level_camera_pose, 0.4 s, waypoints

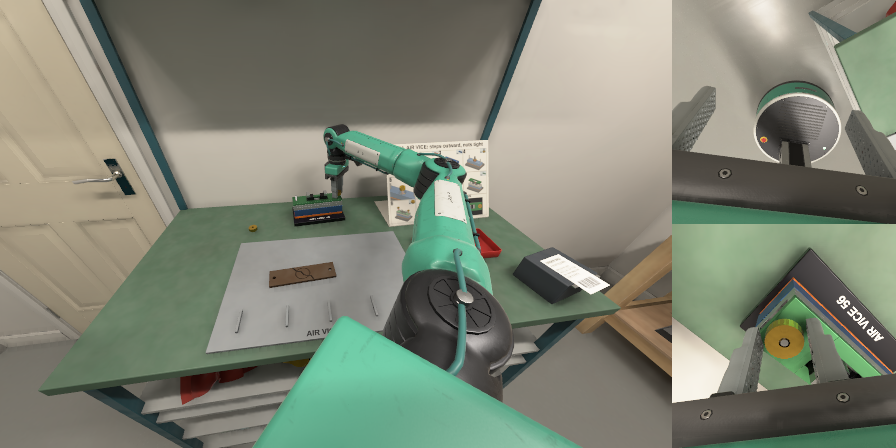R 6 412 781, 1 100 0, -42 0 -91, 37. L -634 184 59, 0 100 0, 53 0 85, 110. Base. Head -58 36. Camera 510, 0 59 81, 100 0 0
R502603445501600500458500409037 L342546265500600500553500585110 B500500500 E500500

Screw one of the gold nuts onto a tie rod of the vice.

R501603445501600499545499411037
